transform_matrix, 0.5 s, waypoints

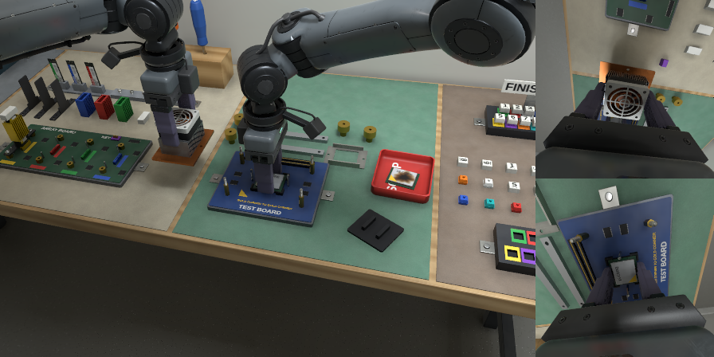R 276 2 28, 0 0 -100, -100 0 0, 43. L 276 161 117, 0 0 -100, 100 0 0, 68. Base. Camera -335 -205 608, 70 24 -67, 28 -96 -6
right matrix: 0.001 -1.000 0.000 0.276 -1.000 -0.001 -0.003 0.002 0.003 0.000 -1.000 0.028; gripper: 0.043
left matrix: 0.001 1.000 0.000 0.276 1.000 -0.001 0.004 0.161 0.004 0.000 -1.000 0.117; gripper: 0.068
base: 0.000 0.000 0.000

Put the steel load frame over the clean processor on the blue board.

right matrix: 0.001 -1.000 0.002 0.284 -1.000 -0.001 -0.001 -0.006 0.001 -0.002 -1.000 0.052; gripper: 0.067
left matrix: 0.002 1.000 0.000 0.276 1.000 -0.002 0.002 0.161 0.002 0.000 -1.000 0.118; gripper: 0.060
